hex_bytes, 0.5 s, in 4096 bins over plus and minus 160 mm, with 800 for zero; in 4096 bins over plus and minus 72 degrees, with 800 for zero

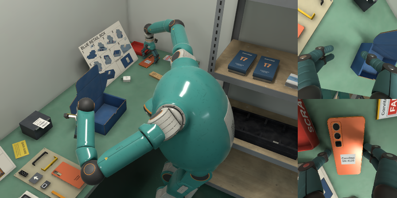R -1 1185 1900, 1 100 0, 81 -1 -59, 81, tips 0 -50 146, 12 48 147, -12 49 147. L -346 1074 1098, -31 89 34, 3 -35 94, 65, tips 0 41 141, 12 -40 142, -12 -40 142. Base. Camera 1201, 0 63 78, 100 1 0

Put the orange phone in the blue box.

80080080E8008008008B680089E7EE8007867EB80078B7E98008008008008008007C8800800800800800800800800800800800800
